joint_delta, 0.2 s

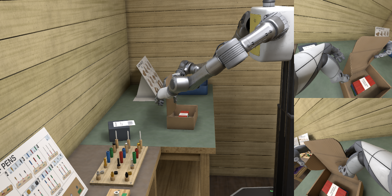R joints 19 42 -45 113 33 -32 80, 589 -79 175, -2 82 -57, 100 0 -4, 5, tips 17 37 132, 24 59 133, 6 58 133, -11 63 130. L joints 59 60 -91 105 62 -5 68, 610 116 174, -25 -67 -70, -95 32 3, 55, tips 13 -15 134, 25 -86 135, 6 -86 135, -11 -87 131. Torso joints 914. Base. Camera 649 1961 720, 4 -96 -27, -100 -3 -5

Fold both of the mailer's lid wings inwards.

R500499499499500501499495t498520493i498490496m500498499r500499500 L576494389501556581484496t500497499i500501500m500500500r500500500
